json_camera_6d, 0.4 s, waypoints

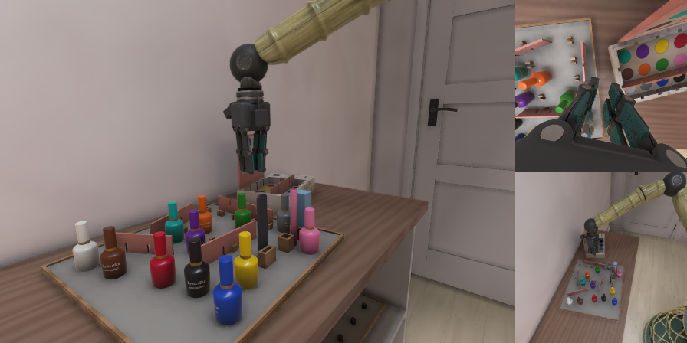R -13 -18 678, 3 98 21, 85 -14 50, 20. Camera 256, -3 -98 -21
{"arm": {"position": [-0.013, -0.018, 0.678], "rotation": [-0.521, -0.165, 0.837, 0.853, -0.138, 0.504], "gripper": 0.020}}

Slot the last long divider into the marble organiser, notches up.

{"arm": {"position": [-0.033, -0.013, 0.652], "rotation": [-0.709, -0.130, 0.693, 0.705, -0.163, 0.690], "gripper": 0.020}}
